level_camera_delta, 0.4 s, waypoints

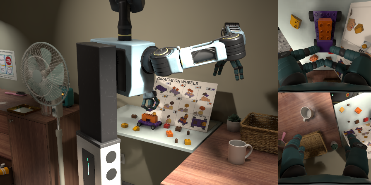R 436 333 1567, 0 100 0, -64 0 77, 112, tips 19 -66 131, 19 66 131, -19 66 131, -19 -66 131. L 79 620 1872, 17 98 -12, 54 1 84, 20, tips 18 18 109, 19 -18 109, -19 -6 108, -19 6 108. Base. Camera 721, 0 26 97, 100 0 0

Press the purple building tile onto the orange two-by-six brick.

R500500500500500500500 L500509500500501499485t500497499i500504498m500503498r500497498 B500500500
